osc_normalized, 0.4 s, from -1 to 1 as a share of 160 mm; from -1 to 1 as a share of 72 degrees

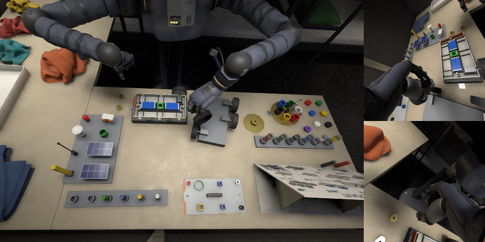R 271 -291 133, 0 0 -100, -98 19 0, 43, tips 15 18 124, 24 76 125, 7 76 125, -10 40 66, -21 39 59. L 532 -13 171, 2 1 -100, -26 97 0, 18, tips 15 -29 124, 24 -62 126, 7 -62 125, -10 -42 56, -22 -42 51. Base. Camera 864 -182 744, -44 15 -89, 20 98 6

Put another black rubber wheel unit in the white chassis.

[0.000, 0.000, 0.000, 0.000, 0.000, 0.000, 0.10, 0.000, 0.000, 0.000, 0.000, 0.000, 0.000, 0.000, 0.000, 0.000, 0.000, 0.000, 0.000, 0.000, 0.000, 0.000, -0.236, -0.291, -0.287, -0.001, -0.002, -0.287, 0.94, 0.000, 0.000, 0.000, 0.000, 0.000, 0.000, 0.000, 0.000, 0.000, 0.000, 0.000, 0.000, 0.000, 0.000, 0.000, 0.000, 0.000, 0.000]
